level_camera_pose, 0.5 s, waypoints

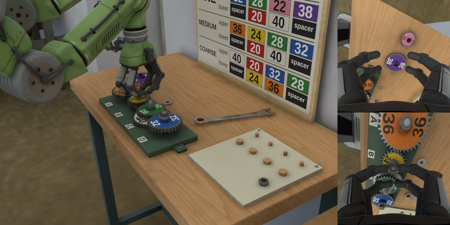R -97 404 870, 0 100 0, 71 0 70, 19, tips 19 -18 131, 18 17 132, -18 9 128, -18 -10 128. L -185 360 1155, 0 100 0, 65 0 76, 55, tips 18 35 135, 18 -36 135, -18 -35 135, -18 35 135. Base. Camera 466, -3 47 88, 100 7 0
R476601468500600500571500570019t500500500i500500500m500500500r500500500 L454590539500600500565500576055t500500500i500500500m500500500r500500500 B500500500

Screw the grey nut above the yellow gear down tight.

R477601473500600500458500591022t500499499i500502499m500509502r500492502 Li500500501
